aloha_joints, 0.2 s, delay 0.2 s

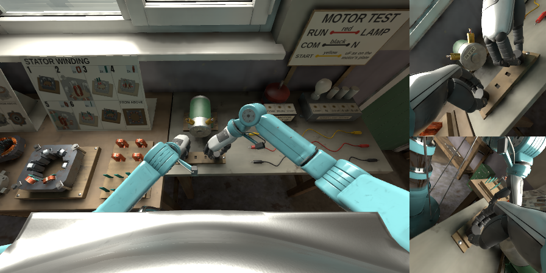R joints 33 20 -49 85 68 -75 -68, 380 -49 818, 0 0 -100, -27 96 0, 19, tips 16 31 124, 24 65 125, 7 65 124. L joints 4 14 -39 112 -9 -71 34, 379 79 818, 0 0 -100, -99 16 0, 19, tips 15 -31 124, 24 -65 125, 6 -65 125. Torso joints 378. Base. Head 0 60. Camera 112 0 1417, 50 0 -87, 0 -100 0
[0.074, 0.238, -0.681, 1.946, -0.164, -1.242, 0.595, 0.20, 0.015, -0.031, 0.124, 0.024, -0.065, 0.125, 0.006, -0.065, 0.125, 0.582, 0.346, -0.851, 1.475, 1.187, -1.309, -1.181, 0.20, 0.016, 0.031, 0.124, 0.024, 0.065, 0.125, 0.007, 0.065, 0.124, 0.378, 0.000, 0.000, 0.000, -0.002, 1.048]

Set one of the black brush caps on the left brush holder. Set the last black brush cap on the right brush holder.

[0.083, 0.237, -0.675, 2.002, -0.152, -1.304, 0.578, 0.04, 0.017, -0.054, 0.115, 0.022, -0.052, 0.121, 0.005, -0.053, 0.120, 0.594, 0.360, -0.844, 1.531, 1.193, -1.341, -1.135, 0.04, 0.018, 0.054, 0.115, 0.022, 0.052, 0.121, 0.005, 0.052, 0.120, 0.378, 0.000, 0.000, 0.000, 0.001, 1.046]
